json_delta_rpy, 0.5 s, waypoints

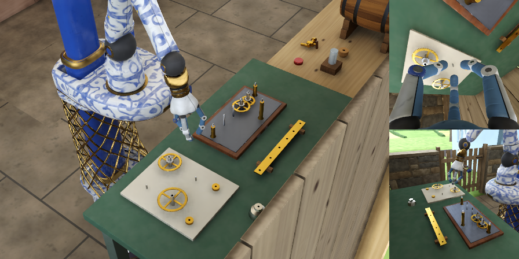R 449 -102 958, 28 -7 -96, 96 0 28, 30, tips 0 -23 147, 20 11 147, -19 11 147. Base. Camera 1177 -971 2094, -45 55 -70, 79 61 -4

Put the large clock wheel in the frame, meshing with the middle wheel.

{"arm": {"position": {"x": -42.7, "y": -66.2, "z": -28.7}, "rotation": {"roll": 3.0, "pitch": 14.4, "yaw": 0.2}, "thumb": {"thumb_x": 0.0, "thumb_y": 0.8, "thumb_z": 0.0}, "index": {"index_x": 0.2, "index_y": 0.0, "index_z": 0.1}, "middle": {"middle_x": 0.1, "middle_y": -0.6, "middle_z": 0.3}}, "base": {"forward": 0.1, "left": -0.1, "turn_left": 0.0}}
